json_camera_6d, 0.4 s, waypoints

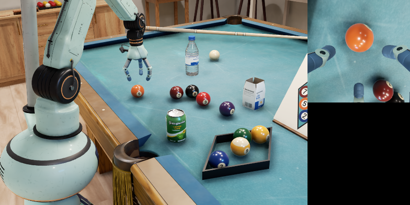R -66 -122 1562, 7 90 42, 91 -23 34, 79, tips 0 -48 147, 41 24 147, -41 24 146. Base. Camera 664, -6 -90 -42
{"arm": {"position": [-0.066, -0.122, 1.562], "rotation": [-0.402, -0.365, 0.840, 0.913, -0.227, 0.338], "gripper": 0.079, "thumb": [0.000, -0.048, 0.147], "index": [0.041, 0.024, 0.147], "middle": [-0.041, 0.024, 0.146]}, "base": [0.000, 0.000, 0.000]}

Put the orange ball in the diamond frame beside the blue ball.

{"arm": {"position": [-0.078, -0.097, 1.592], "rotation": [-0.410, -0.373, 0.832, 0.910, -0.233, 0.344], "gripper": 0.080, "thumb": [0.000, -0.048, 0.147], "index": [0.042, 0.024, 0.147], "middle": [-0.042, 0.024, 0.147]}, "base": [0.000, 0.000, 0.000]}
